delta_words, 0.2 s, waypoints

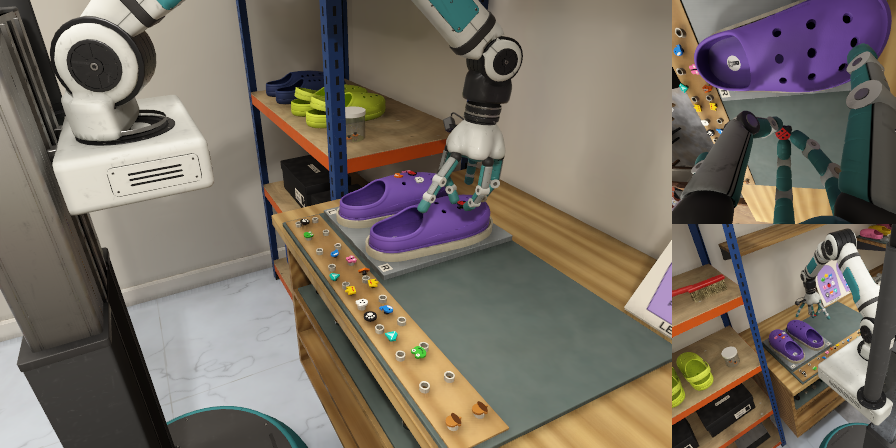R 222 393 770, -12 99 -6, 79 6 -61, 17, tips 0 -16 146, 100 -32 139, 9 13 147, -10 14 147, -102 -33 139. Base. Camera 541, -2 49 87, 100 5 0

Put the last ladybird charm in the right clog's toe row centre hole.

R right 20 up 12 away 46 tipnear 3 cw 14 tipleft 1 close 15t500503499i501500500m498497498r502498499l500500500 B500500500
